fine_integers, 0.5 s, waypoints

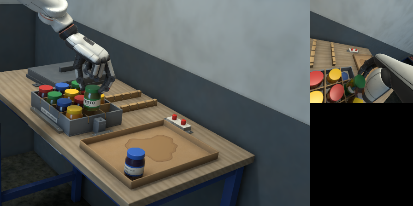R 560 -23 153, 2 -2 -100, 83 -56 3, 43, tips 21 35 177, 34 99 178, 9 99 178, -14 61 80, -31 59 72. Base. Camera 9 -1335 690, 49 79 -38, 87 -48 12
56001,-2258,15285,27474,14665,209,4339,2119,3458,17658,3377,9940,17771,870,9915,17781,-1430,6101,7952,-3108,5906,7226,0,0,0

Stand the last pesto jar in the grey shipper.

55935,-2380,13885,27468,14664,273,2853,2236,5349,17241,3265,9090,17592,806,8994,17504,-1470,6072,7954,-3030,5861,7277,3,12,0
